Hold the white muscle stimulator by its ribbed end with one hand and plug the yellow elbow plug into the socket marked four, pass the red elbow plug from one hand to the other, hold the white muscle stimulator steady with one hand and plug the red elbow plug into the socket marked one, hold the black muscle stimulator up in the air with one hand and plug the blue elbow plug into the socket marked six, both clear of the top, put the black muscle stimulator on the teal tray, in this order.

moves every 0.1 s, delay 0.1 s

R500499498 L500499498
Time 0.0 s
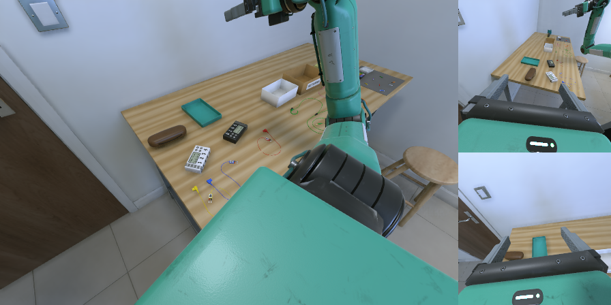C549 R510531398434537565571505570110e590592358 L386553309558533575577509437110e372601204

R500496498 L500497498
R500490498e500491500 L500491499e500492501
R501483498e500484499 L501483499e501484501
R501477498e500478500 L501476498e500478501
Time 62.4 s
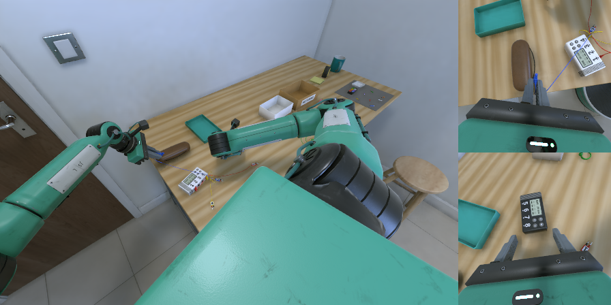C550 R507653393525572565593500464076e583590363 L432641368541584536535522409007e398587255

R501499500
R502500502
R503502504
R503504505501501500500
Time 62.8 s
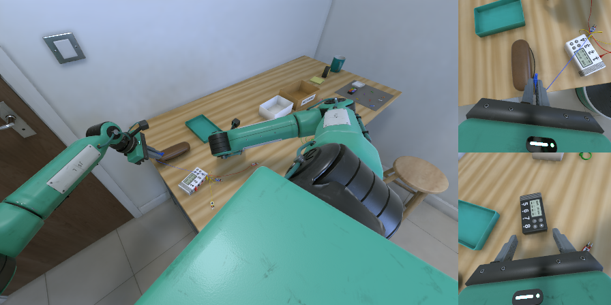C550 R507653394525572565593500464076e583589363 L432641368541584536535522409007e398587255

R503506506
R504507506
R504506506
R503505505
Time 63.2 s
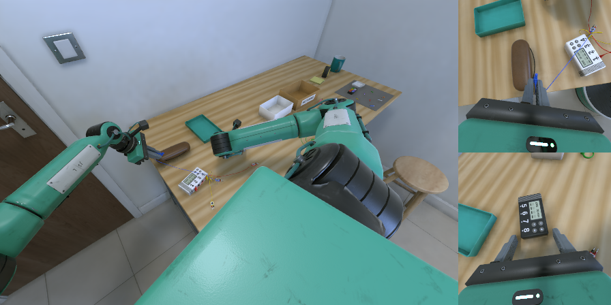C550 R509656397525572565593501463076e583590363 L432641368541584536535522409007e398587255

R502504503
R501502502
hold
R500499499
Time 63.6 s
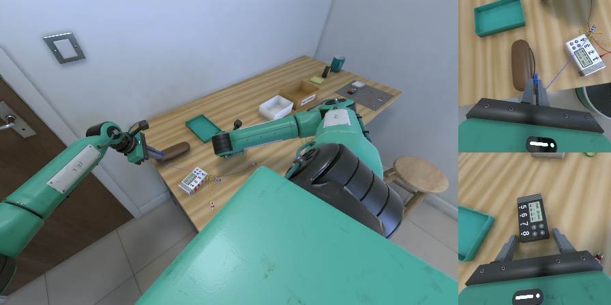C550 R509658399525572565593501463076e584590362 L432641368541584536535522409007e398587255

R500499498500500500460
R500499499500500500460
R500499499500500500460
R500499499500500500490
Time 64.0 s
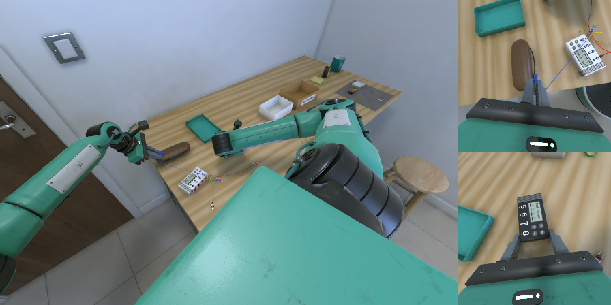C550 R509658399525572565593501463060e584590362 L432641368541584536535522409007e398587255

R500499499500500500490
R500499499500500500490
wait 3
R501496499
R500492499
R499487498501500499500
R498482497501499499500
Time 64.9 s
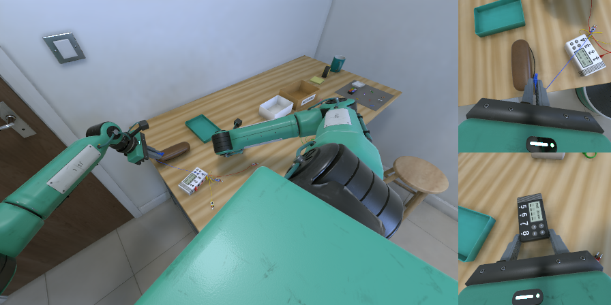C550 R509656399526572565593500463060e584589362 L432641368541584536535522409007e398587255

R492480494502497498500
R484482489503495496500
R475487484503491493500
R468490481504489491500e471522505
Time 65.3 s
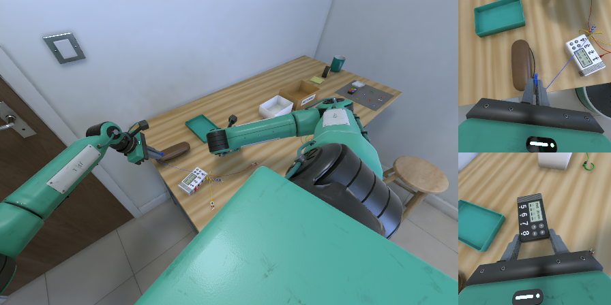C550 R504649395525569568595497469060e582590363 L432641368541584536535522409007e398587255

R465491478504488490500e463512511
R465492478504488490500e459499517
R466492478504488491500e456491518
R465492477504488490500e452493515
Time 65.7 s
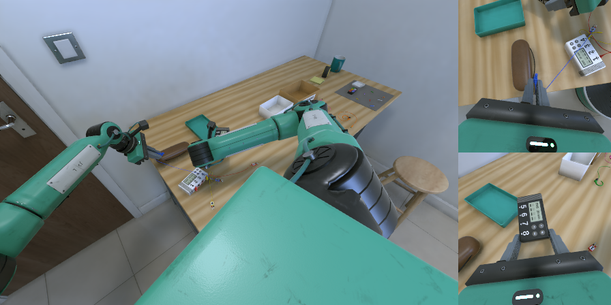C550 R489646386521561576598483486060e567594368 L432641368541584536535522409007e398587255

R466492478504488490500e454495511
R469494480503489492500e458494508
R471495481503490493500e455483510
R468494479503489492500e440468511
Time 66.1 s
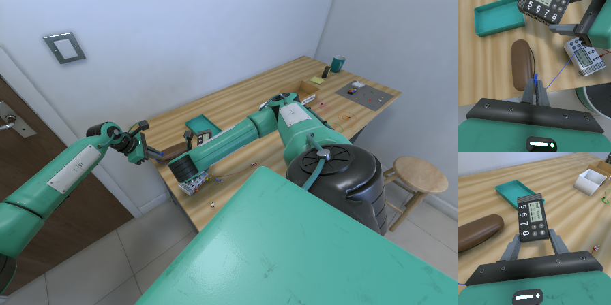C550 R474644377515554583595470502060e547591373 L432641368541584536535522409007e398587255

R465492478504488490500e433461508
R466492478504489490500e438468501 L501500499
R469493480503490492500e448478495 L503503500500500501500
R477494484502492494500e463486494 L506505502
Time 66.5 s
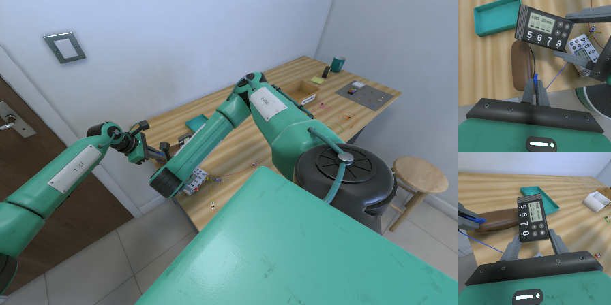C550 R459641368508547588589456516060e521577376 L433642368541584536535522409007e399587256

R486496490502495496500e477493495 L508505503
R494498495501497498500e489497497 L508503503
R498498497 L507501502
L505500501
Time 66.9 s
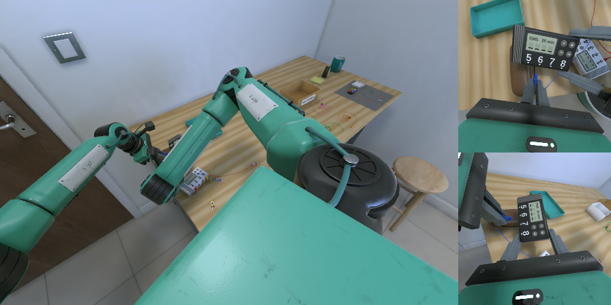C550 R454640365504545589585451521060e509573374 L435644370540585535535522409007e401588258

R500498498501500500500 L504499500
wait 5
L501498498
hold
hold
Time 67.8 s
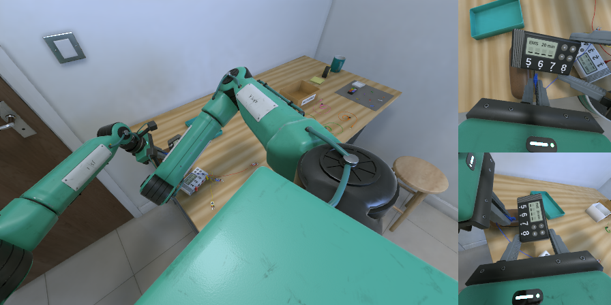C550 R454640365504545589585451521060e509573374 L437644370540584535535522409007e402588258

L501498498500499500500
hold
L502497498500500501500
L503497498499500501500
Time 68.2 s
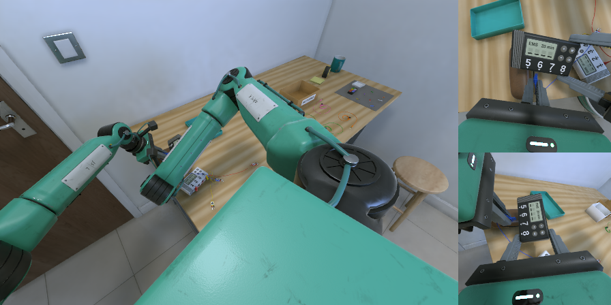C550 R454640365504545589585451521060e509573374 L437644370540585536535522409007e402588258

L504497499499499501500
L504497499
L504497499
L503497499
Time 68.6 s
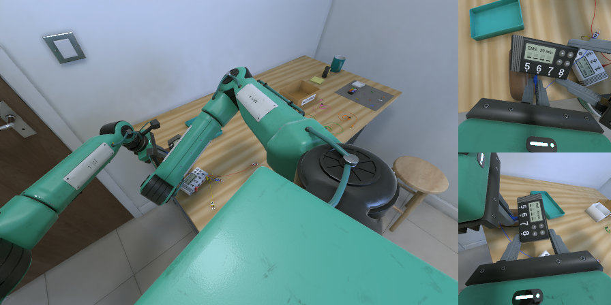C550 R454640365504545589585451521060e509573374 L439643370538585535536521409007e403587259

L503497499
L503497499
L503497499
L504497499
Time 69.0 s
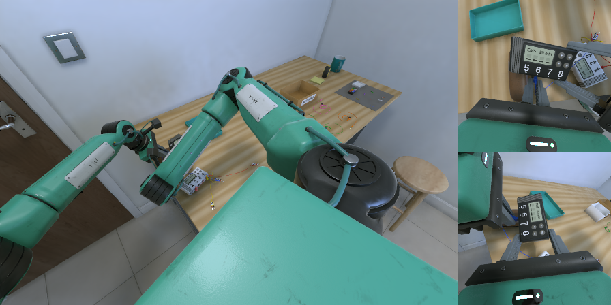C550 R454639365504545589585451520060e509573374 L440643371538586535536521409007e403586259

hold
L503497499
hold
hold
R498500498e497496500 L503497499
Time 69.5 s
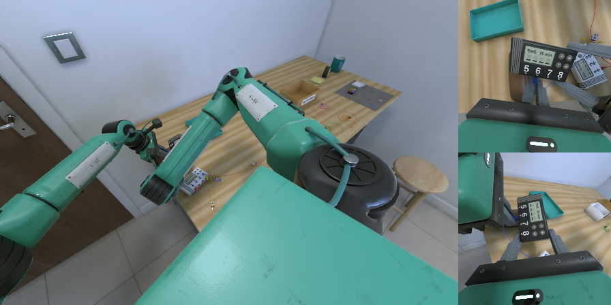C550 R454639365505544589585451520060e509573374 L440642371538586535536521409007e403586260

R497500498499498500500e494492499 L504496499
R497500497499497500500e496492500
R497501497e495491500 L505495499501500498500
R497501497498497500500e494490499 L506495499
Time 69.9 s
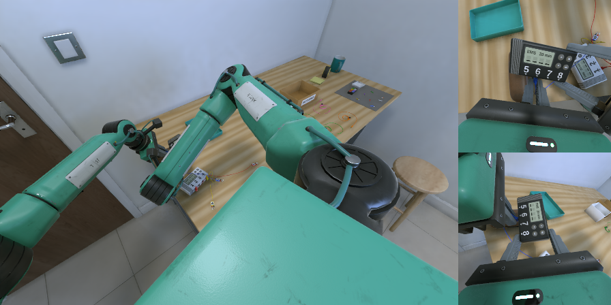C550 R454640365504545589585451520060e507571373 L440642371537586535536521409007e403586260

R496501497498496499500e494490499 L506495500501501498500
R496501497498496499500e494490499 L507495500
R496502497498496499500e495492499 L508494500
R496501497498496500500e498493500 L507494500
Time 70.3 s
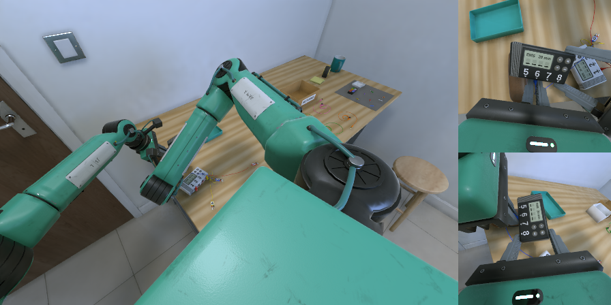C550 R453640365503545589584451522060e505567373 L440642371538586535536521409007e403586260

L507494500501501498500
R497501496 L507495499
R498500497499498499500 L505495499
R499500497e497497499 L504496499501500499500
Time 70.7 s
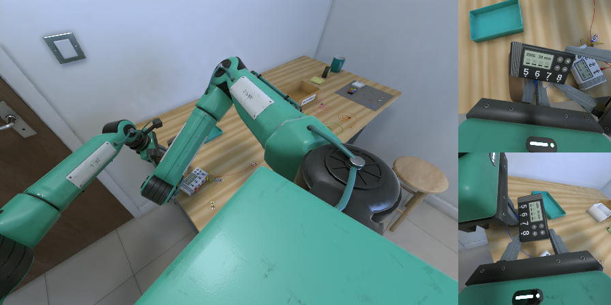C550 R453640365503545589585451522060e504566373 L440642371538586535536521409007e403586260

R500500498499499500500e496493499 L502497499
R500499498500500500500e493492498 L501498498
R501498498501501500500e493493498 L499498498500500500500
hold
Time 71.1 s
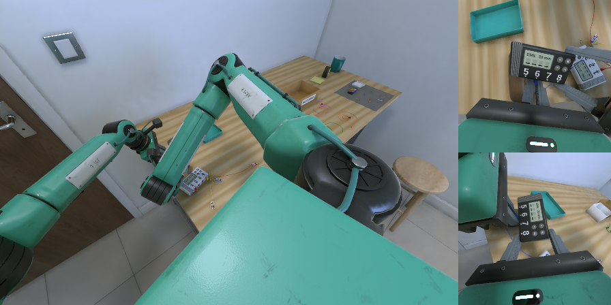C550 R453640364503545589585452521060e502563372 L441642371538585535536521409007e403586259

hold
hold
hold
L500498498500500500510
L501498499500500500508
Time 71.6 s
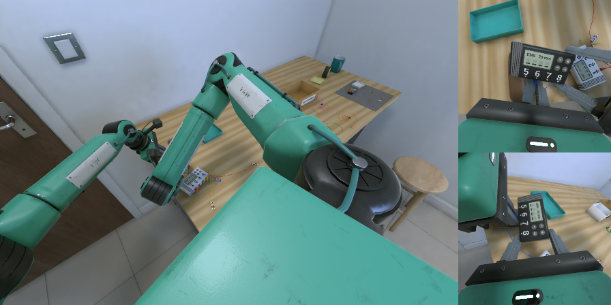C550 R453640365503545589585452521060e501563372 L441643371539585535536521409007e403586260

L501498499
L501498498
L499496497
R500498499 L497494496
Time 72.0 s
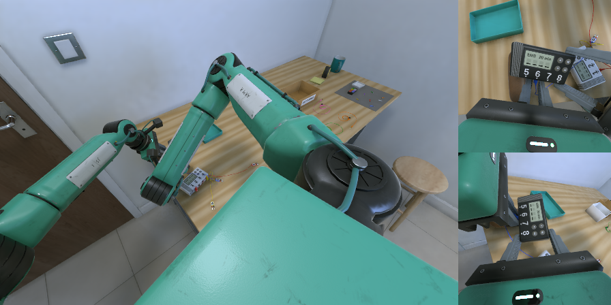C550 R453640364504545589585451521060e501563372 L441642371539585535536521409015e403586260

L495490494
R500498500 L492486492
R502499505499499501500 L487482488
R505500511497498502500 L482480484500500500525
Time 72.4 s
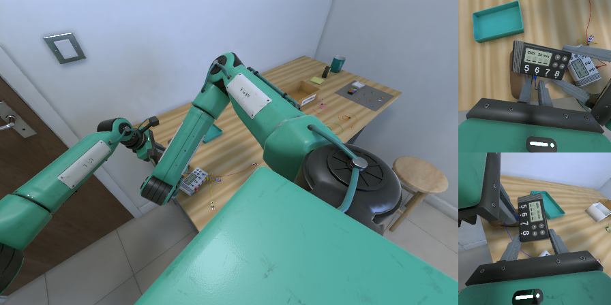C550 R453640365504545589585451521060e502563372 L439638369538585535536521409015e400584258

R508500521495496504500 L477482478
R511500531494494506500 L472484472
R513501537492493507500 L470489469
R514501540491492507500 L472493470
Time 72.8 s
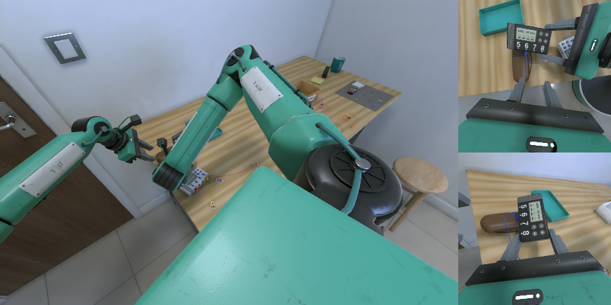C550 R457641375496552586586458530060e516558377 L428631360538586535536521409040e389581248

R514501542491492507500e573500505 L479495477
R514501542491492507500e575510500 L487497485
R515501542491492508500e570511493 L494499492e497502497
R515500542491492508500e561508489 L498499497e500503499
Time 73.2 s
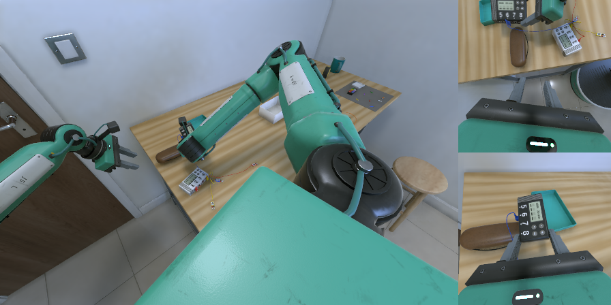C550 R463642394480563575585472545060e547558379 L419629350538585535536521409040e380581239

R515499542491492508500e549503488
R514500541491492508500e539503488
R513502538492492507500e528505490
R512504532493494506500e516503494
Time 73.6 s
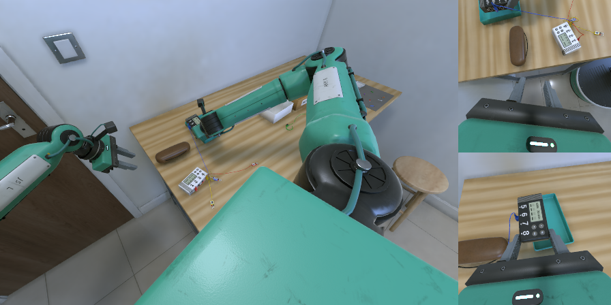C550 R469643413464570562580489559060e570560374 L418629350538586535536521409040e380581238

R508506523495496504500
R504508513498498502500
R502508505500499501500
R501506500
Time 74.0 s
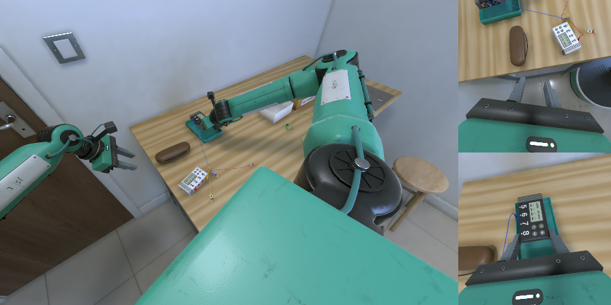C550 R473647423456572553576499565060e575560372 L418629350538586535536521409040e380581238

hold
R500499499
hold
hold
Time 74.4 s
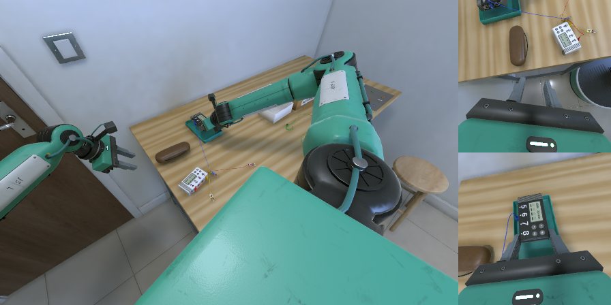C550 R473649424455572553576499565060e574561372 L418629350538586535536521409040e380581238

hold
hold
R500498498500500501500 L500499498
hold
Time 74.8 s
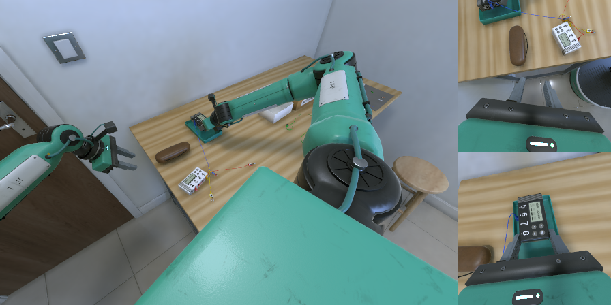C550 R473649424455572553576499565060e574561372 L418629350538586535536521409040e380581238

hold
hold
hold
hold
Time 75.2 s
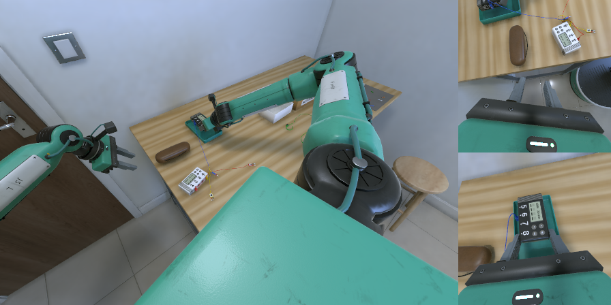C550 R473649424455572553576500565060e574561372 L418629349538586535536521409040e380581238

hold
hold
hold
hold
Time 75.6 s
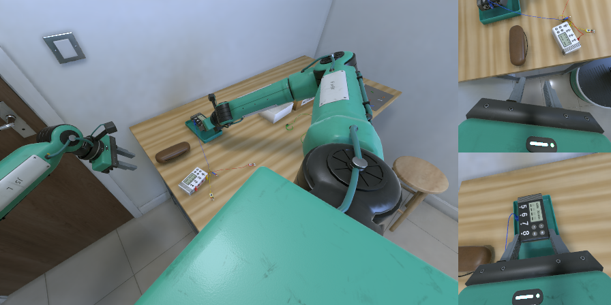C550 R473649424455572553576500565060e574561372 L418629349538586535536521409040e380581238

R502500499
R502503499
R502507498
R502509498
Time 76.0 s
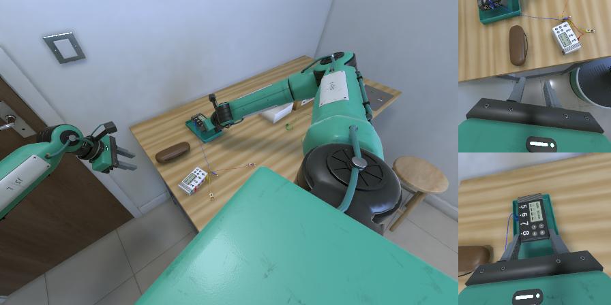C550 R473650424455572553576500565060e574561372 L418629349538586535536521409040e380581238

R501509498
R500508498
R500506498
R501504498
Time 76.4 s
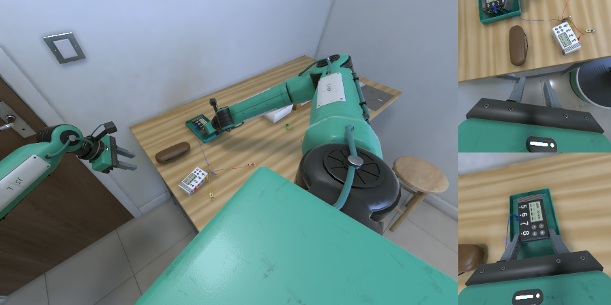C550 R474655424455572553576500565060e573563373 L418629349538586535536521409040e380581238

R501502499
R500501499500500500510e499505500
hold
hold
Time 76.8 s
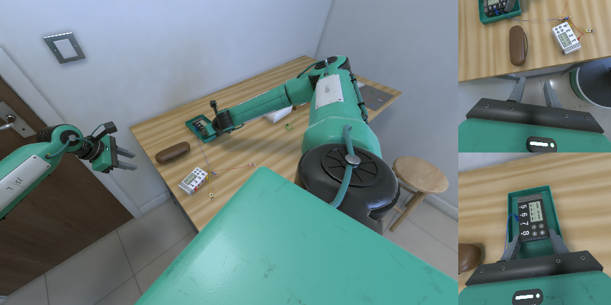C550 R474657424455572553576500565066e573565373 L418629349538586535536521409040e380581238

R500498499
hold
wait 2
R501496498
R501493498
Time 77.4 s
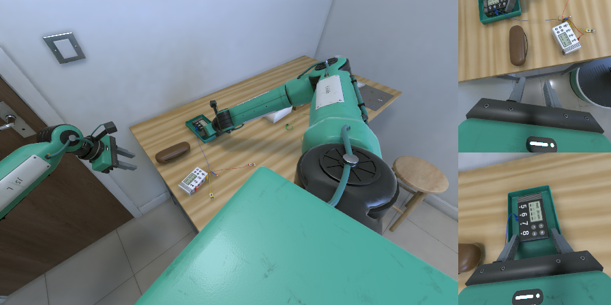C550 R474657424455572553576500565070e573565373 L418629349538586535536521409040e380581238

R501488497
R502484496
R505480494
R507477492501500500520
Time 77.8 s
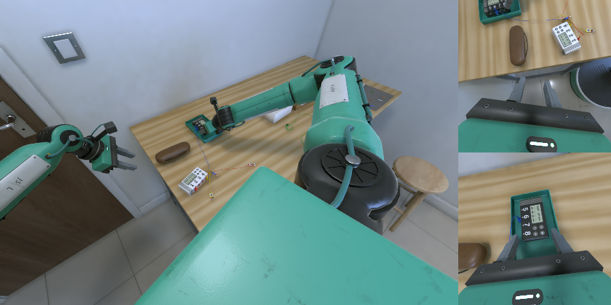C550 R475651423455572553576500565070e576564372 L418629349538586535536521409040e380581238

R510473488
R514470486
R515469485
R514472485
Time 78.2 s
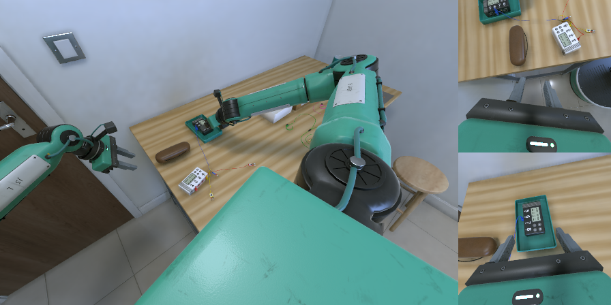C550 R480640418455572553576500565090e585561368 L418629349538586535536521409040e380581238

R510479488
R506486492
R503493496
R501497498
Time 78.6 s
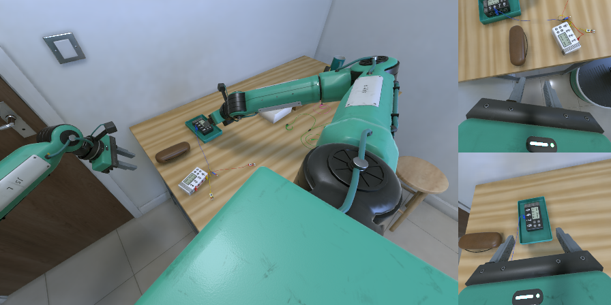C550 R484632414455572553576500565090e593560363 L418629350538586535536521409040e380581238

hold
L500499498
hold
hold
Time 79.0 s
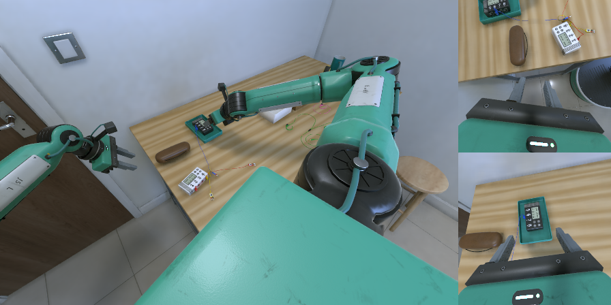C550 R484632414455572553576500565090e593560363 L418629349538586535536521409040e380581238

hold
hold
hold
hold
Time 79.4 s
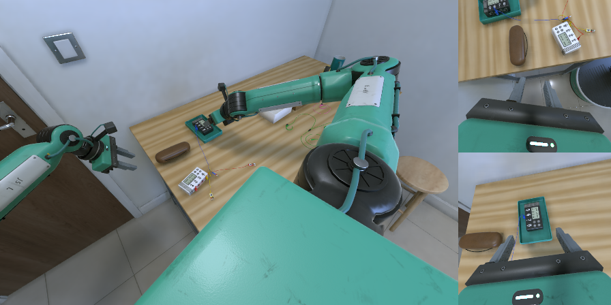C550 R484632414455572553576500565090e594560363 L418629349538586535536521409040e380581238

done
